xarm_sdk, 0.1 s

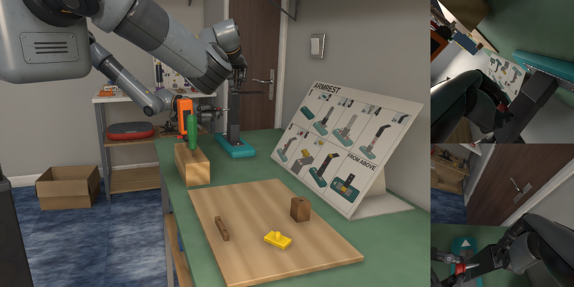R 700 -27 227, 1 0 -100, 95 31 1, 0, tips 15 39 122, 24 50 124, 6 51 124, -13 41 60. L 648 5 145, 84 -54 5, 51 82 26, 11, tips 16 -33 123, 25 -59 125, 6 -62 124, -14 -43 56. Camera -183 -768 400, 69 65 -32, 69 -73 -1
right.set_servo_cartesian([699.9, -27.3, 227.3, 179.3, 0.0, 108.3])
right.set_gripper_position(0)
right.move_thumb(14.9, 38.9, 121.8)
right.move_index(23.7, 49.9, 124.2)
right.move_middle(5.6, 50.8, 124.2)
right.move_ring(-13.3, 41.1, 60.3)
left.set_servo_cartesian([648.5, 5.3, 144.9, 80.1, 74.4, 47.7])
left.set_gripper_position(98)
left.move_thumb(16.3, -33.0, 122.6)
left.move_index(24.6, -58.9, 124.5)
left.move_middle(5.6, -62.1, 124.2)
left.move_ring(-13.6, -43.1, 55.9)

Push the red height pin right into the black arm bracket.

right.set_servo_cartesian([699.6, -28.5, 218.7, 180.1, 0.2, 108.2])
right.set_gripper_position(4)
right.move_thumb(15.1, 40.0, 121.4)
right.move_index(23.8, 52.4, 125.1)
right.move_middle(5.6, 49.8, 124.2)
right.move_ring(-13.4, 40.9, 60.2)
left.set_servo_cartesian([654.7, 2.7, 144.4, 80.5, 74.5, 48.1])
left.set_gripper_position(0)
left.move_thumb(21.8, -67.2, 105.7)
left.move_index(22.9, -39.3, 115.4)
left.move_middle(5.6, -42.3, 114.2)
left.move_ring(-13.5, -43.2, 55.8)
